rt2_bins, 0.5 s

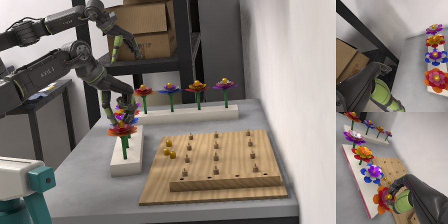R 298 -466 150, 0 -1 -100, 100 -7 1, 16, tips 16 32 124, 24 63 125, 6 62 126, -10 41 60, -22 40 55. L 646 36 235, 0 0 -100, -100 0 0, 96, tips 15 12 123, 21 -106 124, 4 -106 125, -13 -107 122, -28 -104 102. Base. Camera -356 -1619 482, 56 79 -24, 80 -59 -10

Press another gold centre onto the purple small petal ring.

0 142 124 150 128 128 128 180 128 125 128 128 131 128 128 132 128 128 128 131 128 128 131 128 128 128 128 128 128 0 128 128 128 128 128 128 128 128 128 128 128 128 128 128 128 128 128 128
